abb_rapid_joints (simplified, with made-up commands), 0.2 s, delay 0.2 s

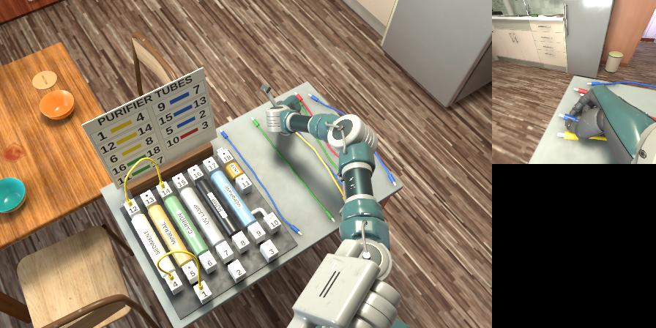R joints 80 66 -124 57 -133 49 -21, 516 -714 813, 52 -28 -81, -46 -89 0, 0, tips 17 35 124, 16 56 125, 6 44 68, -10 40 60, -21 40 55. Torso joints 689. Base. Camera 132 190 2092, 25 -43 -87, -87 -49 -1
MoveAbsJ [80.2,66.5,-124.0,57.3,-133.3,48.8,-20.7], v10, fine, tool0;
g_MoveTo 0.3;
Set_thumb [17.2,34.7,124.1];
Set_index [16.1,56.3,124.6];
Set_middle [6.2,43.7,68.3];
Set_ring [-9.7,40.1,60.3];
Set_little [-20.9,39.6,54.8];
Set_torso [689.4];
Set_base [0.0,0.0,0.0];

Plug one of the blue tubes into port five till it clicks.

MoveAbsJ [79.2,64.2,-123.4,52.7,-130.6,47.5,-23.5], v100, fine, tool0;
g_MoveTo 0.0;
Set_thumb [16.1,45.1,120.6];
Set_index [17.1,48.8,122.5];
Set_middle [6.3,43.8,63.5];
Set_ring [-9.7,40.6,57.4];
Set_little [-21.1,40.6,52.1];
Set_base [0.0,-0.1,0.0];
